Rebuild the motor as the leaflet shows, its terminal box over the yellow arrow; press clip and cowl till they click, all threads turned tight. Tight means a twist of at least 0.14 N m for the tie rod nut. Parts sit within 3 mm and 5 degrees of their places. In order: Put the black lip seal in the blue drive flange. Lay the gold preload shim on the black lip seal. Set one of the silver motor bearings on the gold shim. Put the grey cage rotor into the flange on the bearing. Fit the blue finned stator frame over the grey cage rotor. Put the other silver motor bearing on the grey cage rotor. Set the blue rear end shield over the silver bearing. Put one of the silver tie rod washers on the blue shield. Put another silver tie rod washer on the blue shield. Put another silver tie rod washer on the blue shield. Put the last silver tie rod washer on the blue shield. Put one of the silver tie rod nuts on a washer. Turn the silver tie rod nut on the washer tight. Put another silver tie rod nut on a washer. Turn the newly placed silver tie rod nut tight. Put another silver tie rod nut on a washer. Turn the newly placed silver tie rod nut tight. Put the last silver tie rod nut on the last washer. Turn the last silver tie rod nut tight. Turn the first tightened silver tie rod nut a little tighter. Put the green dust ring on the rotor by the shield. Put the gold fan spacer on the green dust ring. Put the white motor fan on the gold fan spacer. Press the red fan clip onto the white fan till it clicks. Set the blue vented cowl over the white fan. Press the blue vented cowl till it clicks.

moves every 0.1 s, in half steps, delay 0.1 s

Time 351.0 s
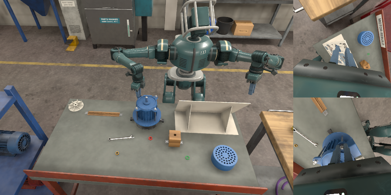C544 R483722483500600499549500587012e443679547 L649690452505596473432483428019e700673505

R500498500500522500500
hold
hold
R500498500500500500510
R500498500500500500507
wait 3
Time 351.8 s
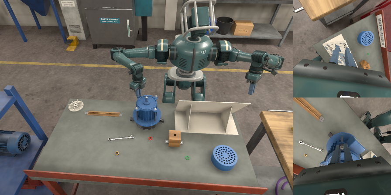C544 R483722483500600499564500576012e443679547 L649690452505596473432483428019e700673505

hold
hold
R502500501
R502498501500492500500
R500498500500454500500
R500498500500416500500
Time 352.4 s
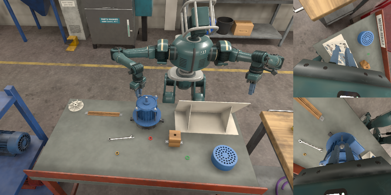C544 R483721483500600499562500578019e443679546 L649690452505596473432483428019e700673505

R500500500500398500500
R500500500500394500500
R500500500500396500500
R500500500500394500500
R500500500500394500500
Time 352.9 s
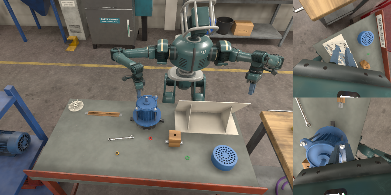C544 R483721483500600500467501594019e443679546 L649690452505596473432483428019e700673505

R500500500500394500500
R500500500500392500500
R500500500500394500500
R500500500498394499500
R500500500498396499500
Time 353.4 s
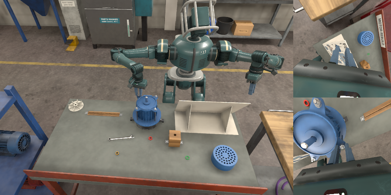C544 R483721483500600500405500531019e443680546 L649690452505596473432483428019e700673505

R500500500500394500500
R500500500500394500500e500494500
R500500500500396500500
R500500500500394500500
R500502500500394500500
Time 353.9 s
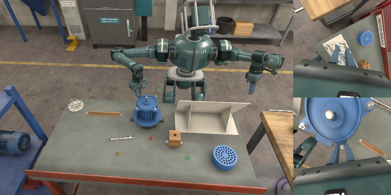C544 R483721483501600500429500430019e443679546 L649690452505596473432483428019e700672505

R500500500500394500500
R500500500498394499500
R500500500498394499500
R500500500500394500500
R500500500500394500500
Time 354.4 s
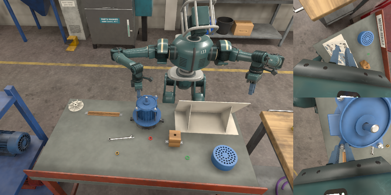C544 R483721483501600499521499402019e443680547 L649690452505596473432483428019e700672505

R500500500500394500500
R500500500500394500500
R500500500499394502500
R500500500499402502497
R500502500500438500500
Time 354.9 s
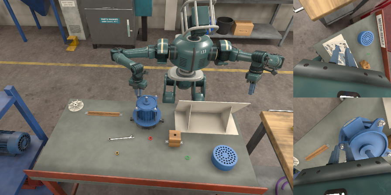C544 R483721483500600499594499466019e443680546 L649690452505596473432483428019e700672505

R500506500
hold
hold
R500504500500500500484
hold
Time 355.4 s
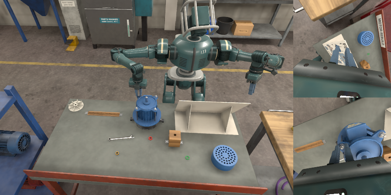C544 R483721483500600499599499483013e443680546 L649690452505596473432483428019e700672505

hold
hold
R502502501500508500500
R502502501500544500500
R502502501501584498500e500494500 Le499500502
R502502501501602498500
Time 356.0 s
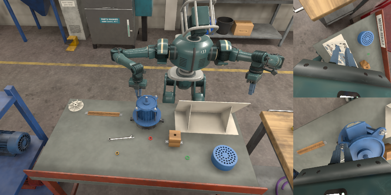C544 R483721483500600499595500470012e443680546 L649690452505596473432483428019e700672505

R502502499501604498500
R502502501501604498500
R502502501501604498500
R502502501501602498500
R502502501501602498500
